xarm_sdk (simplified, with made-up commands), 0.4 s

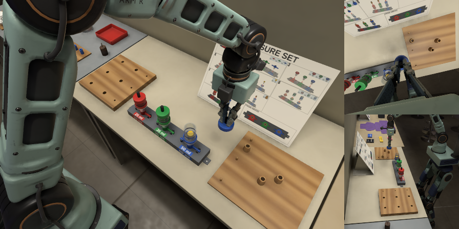R 481 -190 1044, 1 -1 -100, -13 -99 1, 10. Base. Camera 72 -305 1587, 48 39 -78, 56 -83 -6
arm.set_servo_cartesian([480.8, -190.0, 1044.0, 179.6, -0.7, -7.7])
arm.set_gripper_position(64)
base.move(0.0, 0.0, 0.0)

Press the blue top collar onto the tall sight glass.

arm.set_servo_cartesian([436.9, -112.4, 1060.0, 179.9, -0.2, -7.6])
arm.set_gripper_position(0)
